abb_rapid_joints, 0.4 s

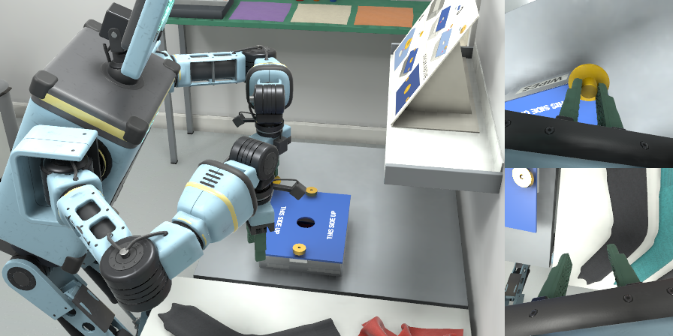R joints 115 55 -72 118 -84 104 40, 443 -259 186, 0 0 -100, 38 -93 0, 50. L joints 112 30 -79 114 -91 99 50, 431 93 133, -1 0 -100, 56 83 -1, 21. Torso joints 388. Base. Camera 597 -1306 1041, -13 84 -53, 99 13 -2
T_ROB_R: MoveAbsJ [115.1,55.3,-72.1,117.6,-84.5,104.4,40.5], vmax, fine, tool0;
T_ROB_R: g_MoveTo 49.8;
T_ROB_L: MoveAbsJ [112.5,29.9,-79.3,114.4,-91.1,99.0,49.9], vmax, fine, tool0;
T_ROB_L: g_MoveTo 20.5;
Set_torso [387.6];
Set_base [0.0,0.0,0.0];

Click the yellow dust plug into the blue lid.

T_ROB_L: MoveAbsJ [113.1,22.6,-80.0,105.2,-92.5,98.7,47.9], vmax, fine, tool0;
T_ROB_L: g_MoveTo 0.8;
Set_base [0.2,0.2,0.0];
